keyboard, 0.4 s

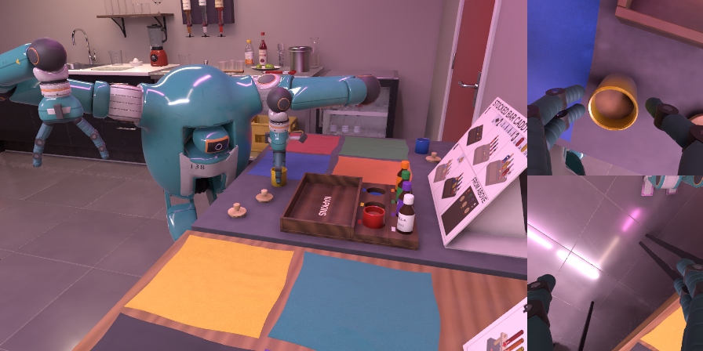R -471 293 857, 0 100 0, 93 0 37, 126, tips 0 -75 146, 12 74 147, -12 74 147. L 37 442 1093, -1 99 15, -6 15 -99, 66, tips 0 42 146, 12 -40 146, -12 -41 147. Base. Camera 485, -1 38 92, 100 2 0

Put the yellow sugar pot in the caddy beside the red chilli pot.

L> x9 thumb 0 -6 0 index 0 5 0 middle 0 5 0
